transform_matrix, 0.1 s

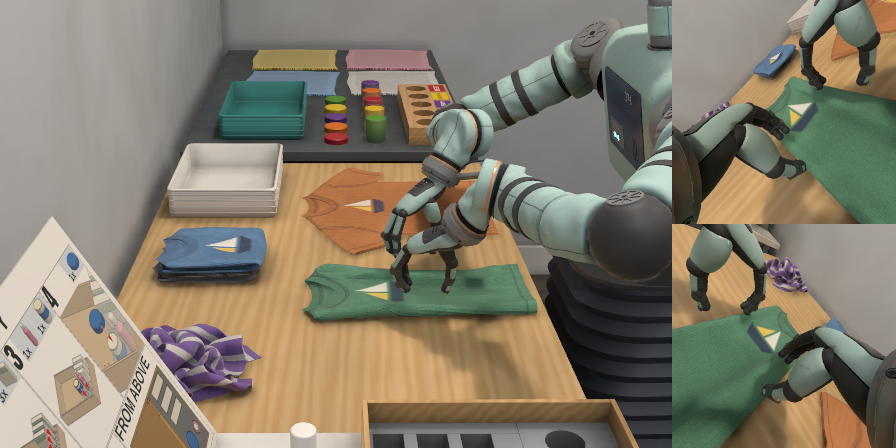R 439 44 55, -5 14 -99, 94 34 0, 44, tips 13 11 104, 18 67 105, 3 68 105. L 433 159 53, -4 -15 -99, -97 24 0, 43, tips 12 -11 104, 18 -67 105, 3 -67 105. Base. Camera 567 1346 662, 0 -92 -40, -100 0 0
right matrix: -0.338 0.940 -0.052 0.439 0.929 0.342 0.142 0.044 0.151 0.000 -0.989 0.055; gripper: 0.044; thumb: 0.013 0.011 0.104; index: 0.018 0.067 0.105; middle: 0.003 0.068 0.105
left matrix: -0.240 -0.970 -0.040 0.433 -0.958 0.243 -0.151 0.159 0.156 0.002 -0.988 0.053; gripper: 0.043; thumb: 0.012 -0.011 0.104; index: 0.018 -0.067 0.105; middle: 0.003 -0.067 0.105
base: 0.000 0.000 0.000

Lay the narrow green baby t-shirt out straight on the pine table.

right matrix: -0.322 0.946 -0.050 0.440 0.935 0.325 0.142 0.043 0.151 -0.001 -0.989 0.046; index: 0.018 0.068 0.105
left matrix: -0.223 -0.974 -0.038 0.434 -0.962 0.226 -0.153 0.156 0.157 0.003 -0.988 0.045; gripper: 0.044; thumb: 0.013 -0.011 0.104
